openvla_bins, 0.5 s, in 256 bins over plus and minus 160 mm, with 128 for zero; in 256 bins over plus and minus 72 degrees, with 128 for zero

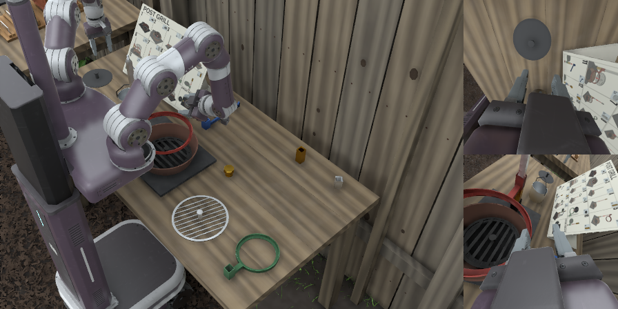R -158 -170 1863, -60 -9 79, 33 -93 15, 48. L -513 -416 2145, 0 70 72, 89 -32 31, 50. Base. Camera 1427, 0 -69 -73

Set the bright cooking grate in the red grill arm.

174 149 111 130 163 132 130 128 128 128 128 128 128 135 128 128 128
